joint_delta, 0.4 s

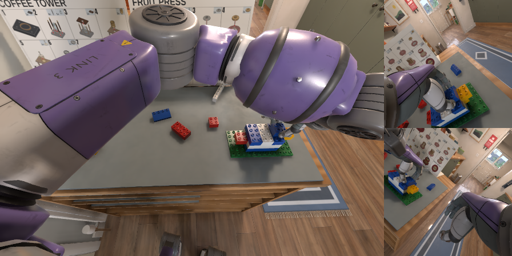R joints 121 93 -88 110 99 -59 -13, 448 -384 161, 0 0 -100, 88 48 0, 40, tips 15 19 124, 23 74 125, 6 75 125, -10 40 66. L joints 115 -9 -96 91 55 -102 116, 453 -154 95, 1 0 -100, -95 -30 0, 26, tips 15 -26 124, 24 -67 125, 6 -67 125, -10 -43 56. Torso joints 424. Base. Head 15 55. Camera 158 19 434, 55 15 -82, 26 -96 0

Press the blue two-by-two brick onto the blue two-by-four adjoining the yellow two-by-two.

R500498500498500500499501t500500500i500500500m500500500r500500500 L489498490494491508502484t504469488i497517495m499514495r500500500 B500500500
